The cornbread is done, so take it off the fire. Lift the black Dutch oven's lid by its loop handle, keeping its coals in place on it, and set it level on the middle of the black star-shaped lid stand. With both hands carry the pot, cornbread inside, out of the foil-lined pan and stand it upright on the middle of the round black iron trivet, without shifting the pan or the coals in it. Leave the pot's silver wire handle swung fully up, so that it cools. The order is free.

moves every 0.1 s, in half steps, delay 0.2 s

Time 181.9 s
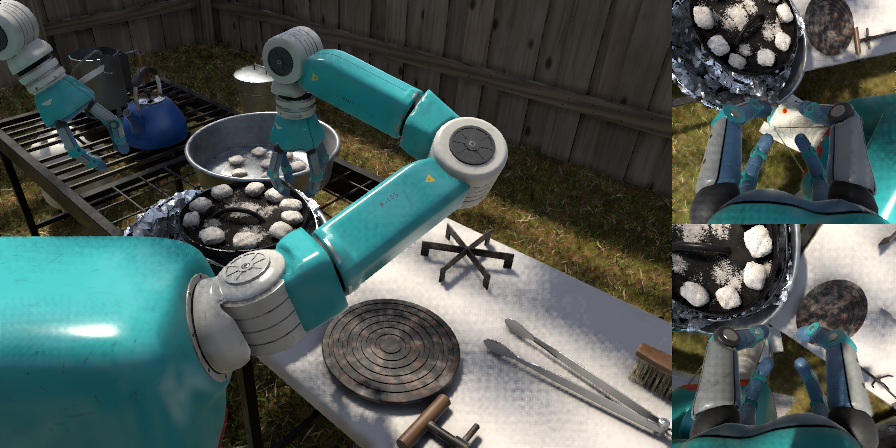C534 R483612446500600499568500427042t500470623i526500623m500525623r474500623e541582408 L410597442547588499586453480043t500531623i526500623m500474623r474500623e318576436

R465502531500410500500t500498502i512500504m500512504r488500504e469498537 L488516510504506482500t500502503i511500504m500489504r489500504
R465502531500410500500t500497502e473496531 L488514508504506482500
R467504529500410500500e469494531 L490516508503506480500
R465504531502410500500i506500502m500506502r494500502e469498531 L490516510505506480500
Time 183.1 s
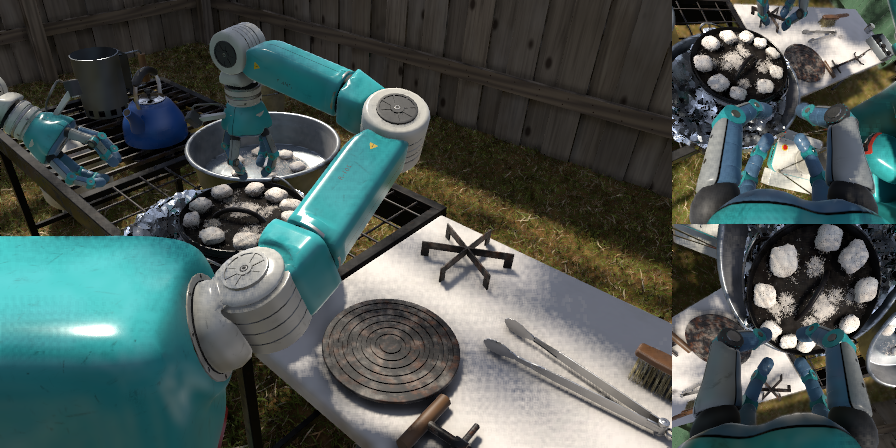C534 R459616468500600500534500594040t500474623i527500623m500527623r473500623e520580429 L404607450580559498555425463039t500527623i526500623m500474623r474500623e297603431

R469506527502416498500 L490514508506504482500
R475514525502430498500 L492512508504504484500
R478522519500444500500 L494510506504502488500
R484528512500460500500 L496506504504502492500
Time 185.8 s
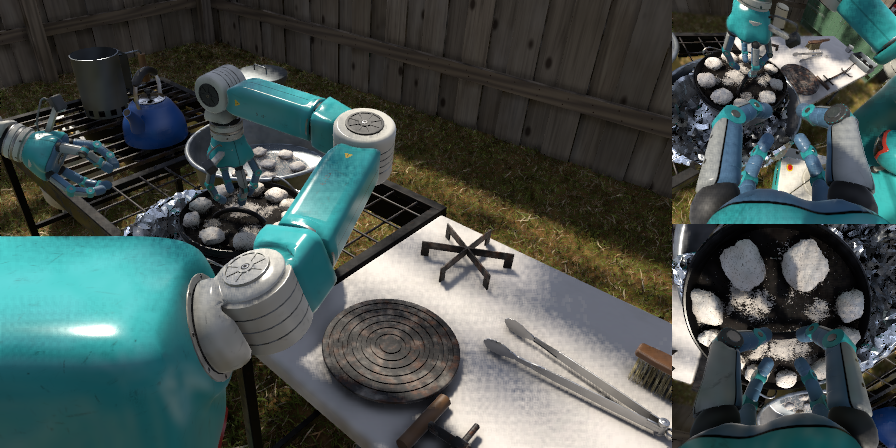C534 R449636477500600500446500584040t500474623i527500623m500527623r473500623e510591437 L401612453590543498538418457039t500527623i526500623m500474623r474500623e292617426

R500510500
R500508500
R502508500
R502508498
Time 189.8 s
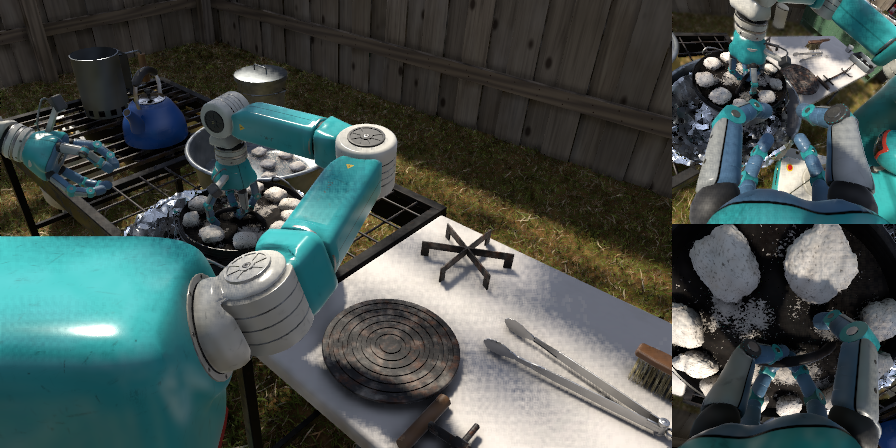C534 R450648477500600500447500585000t500498617i551500622m500507616r492500617e511597438 L401612453590543498538418457039t500527623i526500623m500474623r474500623e292617426

Ri498500502
Ri490500502
Ri482500502
Ri481500501
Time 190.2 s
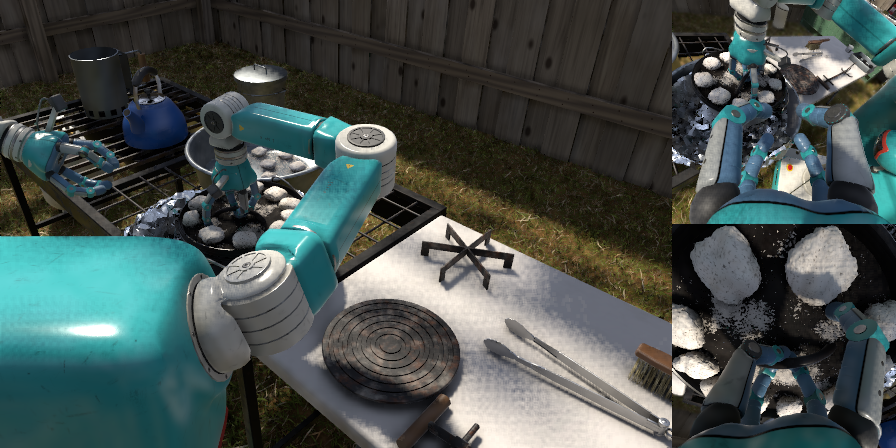C534 R450648477500600500447500585000t500499616i562500622m500508617r492500617e511597438 L401612453590543498538418457039t500527623i526500623m500474623r474500623e292617426

R498488502i485500501
R498486502i492500501
R498480502i498500501
R498474504t500521479i501500501
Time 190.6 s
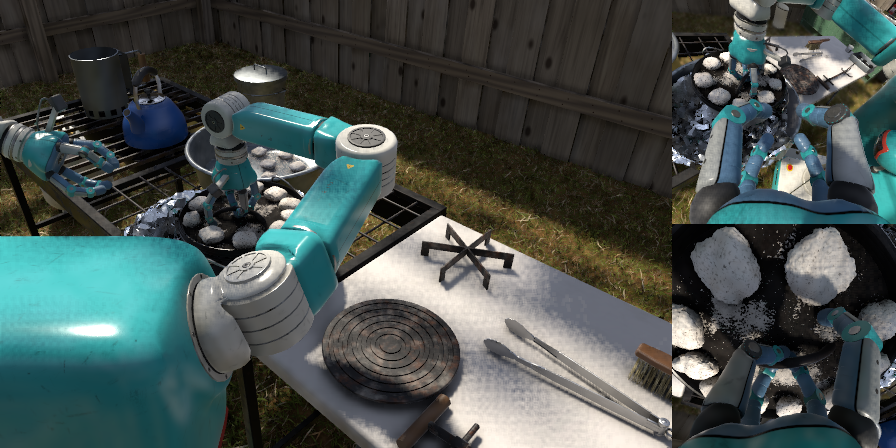C534 R450648477499600499447500585000t500499616i553500623m500508617r492500617e511597438 L401612453590543498538418457039t500527623i526500623m500474623r474500623e292617426

R496466504
R496458500i499500501
R496448498i497500500
R498430498504500498500
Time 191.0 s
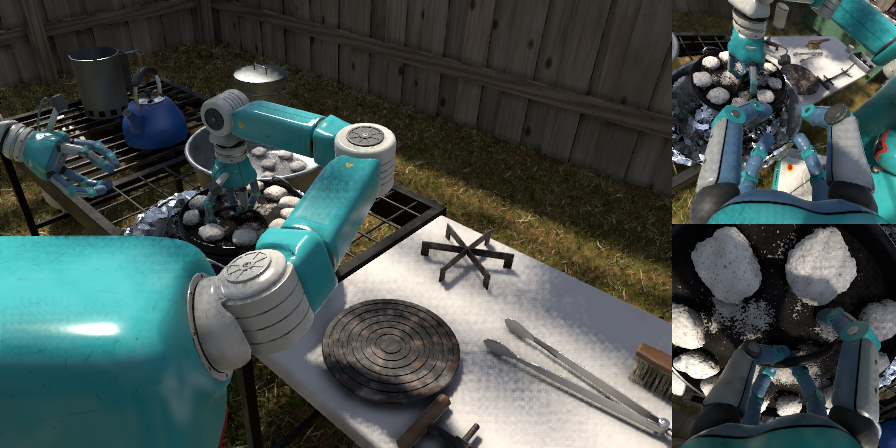C534 R450647478500600499447501585000t500499617i553500623m500508617r491500618e510597438 L401612453590543498538418457039t500527623i526500623m500474623r474500623e292617426

R500428498m500485488
R498434496
R498448496
R498454498
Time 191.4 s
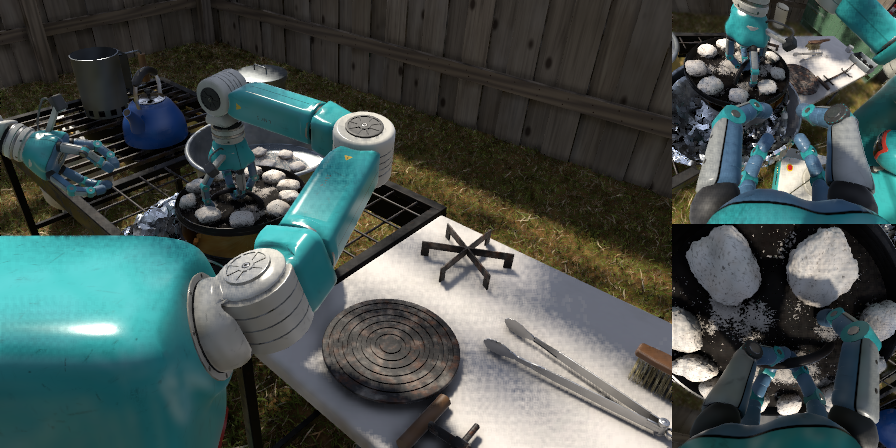C534 R449637478500600500446500584000t500500616i552500623m500508617r491500617e510592438 L401612453590543498538418457039t500527623i526500623m500474623r474500623e292617426

R500466496
hold
hold
hold
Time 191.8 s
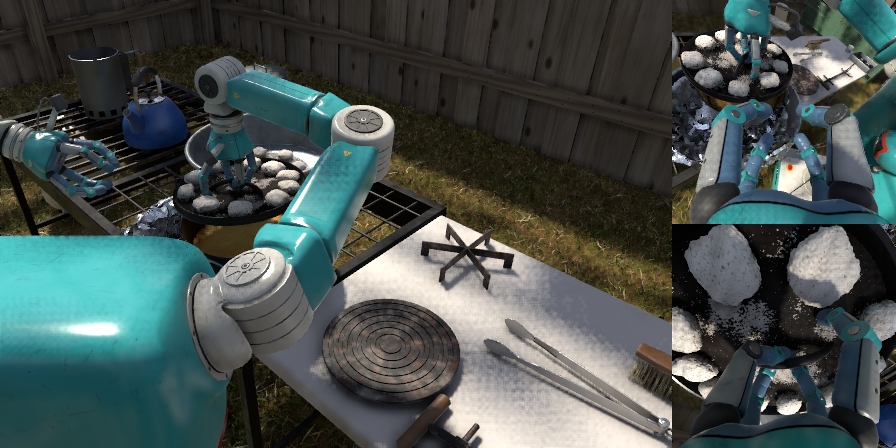C534 R449633478500600500446500584000t500500616i553500623m500508617r491500617e509590437 L401612453590543498538418457039t500527623i526500623m500474623r474500623e292617426

hold
R498480496
R498478496
hold
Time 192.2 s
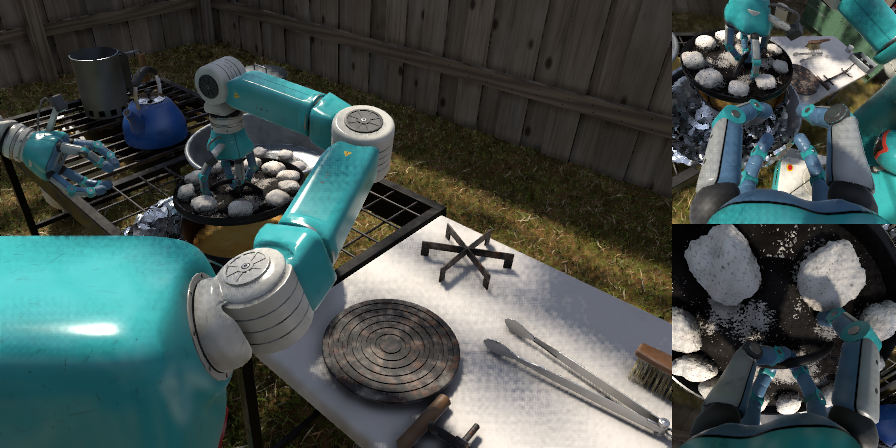C534 R449633478500600500446500584000t500500616i553500623m500508617r491500617e509590437 L401612453590543498538418457039t500527623i526500623m500474623r474500623e292617426

hold
hold
R508480496502504498500
R520480497502508498500
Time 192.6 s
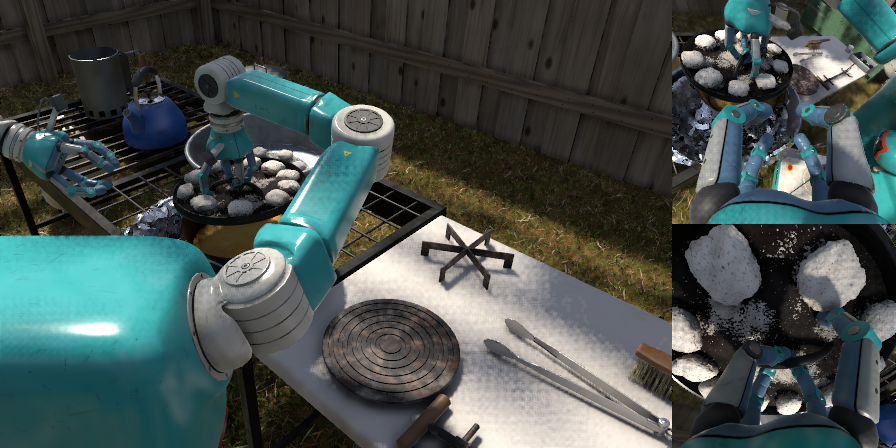C534 R449632478500600500446500584000t500500616i553500623m500508617r491500617e509589437 L401612453590543498538418457039t500527623i526500623m500474623r474500623e292617426

R538482499504514498500
R552482501504518500500
R570480502504524500500
R582480504504530498500
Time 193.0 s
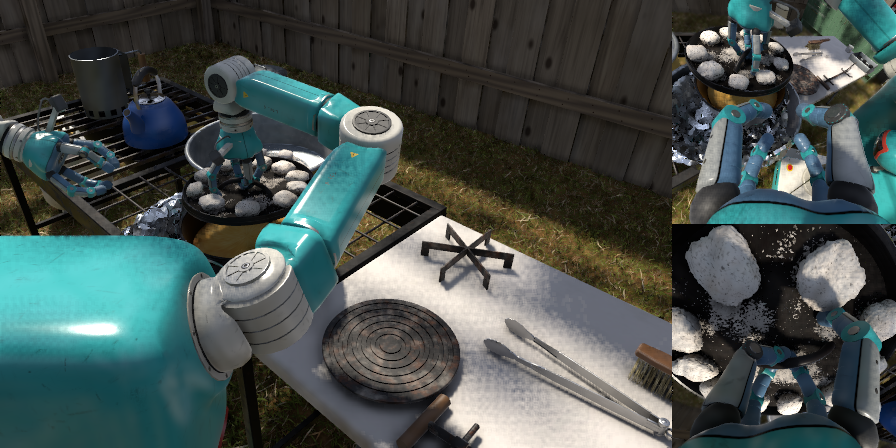C534 R455633478500600500453500588000t500500616i553500623m500508617r491500617e512589436 L401612453590543498538418457039t500527623i526500623m500474623r474500623e292617426

R590480504504532498500
R592480504502534498500
R594480504502534498500
R594480504504534498500e541494463
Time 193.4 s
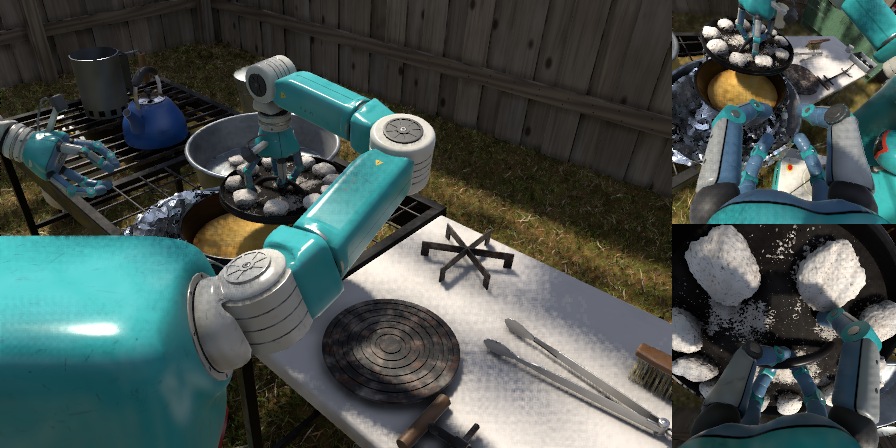C534 R474633480500600501474499596000t500500616i552500623m500508617r491500617e523590430 L401612453590543498538418457039t500527623i526500623m500474623r474500623e292617426

R594480504504534498500e537494463
R594478504504534498500e531494467
R594480504502532498500e527492467
R592478504502532498500e521494473
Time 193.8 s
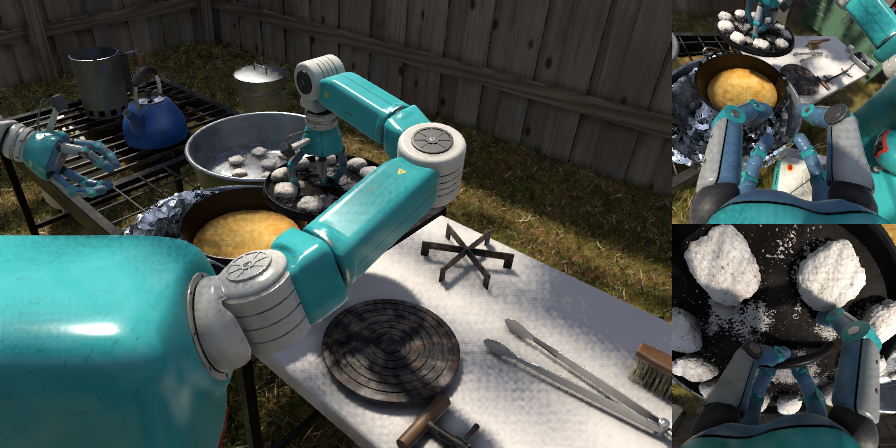C534 R495632482500600502500498600000t500500616i552500623m500508617r491500617e532590422 L401612453590543498538418457039t500527623i526500623m500474623r474500623e292617426

R592478504502534498500e515488478
R592480504502534496500
R594478504504534496500
R590480502502532498500
